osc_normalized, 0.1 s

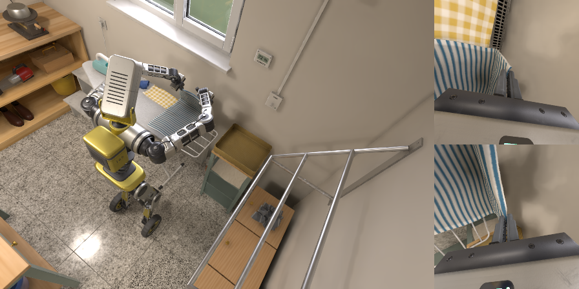R 662 -139 1031, 49 0 -87, 87 -1 49, 4. L 663 105 1031, 49 0 -87, 87 -1 49, 4. Base. Camera -405 -664 2195, 56 20 -80, 54 -82 18

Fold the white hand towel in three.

[-0.079, 0.001, -0.024, 0.000, 0.023, 0.001, 0.93, -0.081, 0.002, -0.025, 0.000, 0.019, 0.000, 0.92, 0.000, 0.000, 0.000]
